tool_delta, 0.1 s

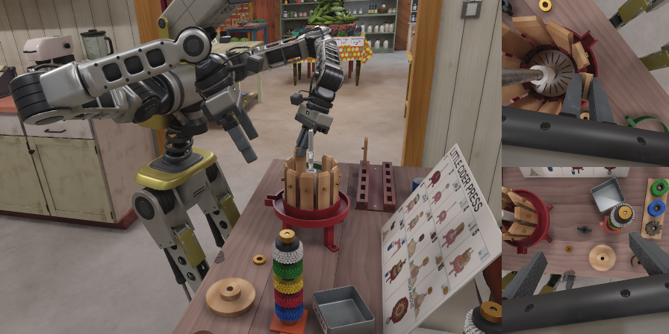R -16 268 708, 42 91 -1, -3 0 -100, 110. L 111 410 1002, -40 91 -14, -34 0 94, 11. Base. Camera 1394, -2 41 91, 100 6 0

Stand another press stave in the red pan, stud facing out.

R500500500 L496499508500500500497 B500500500
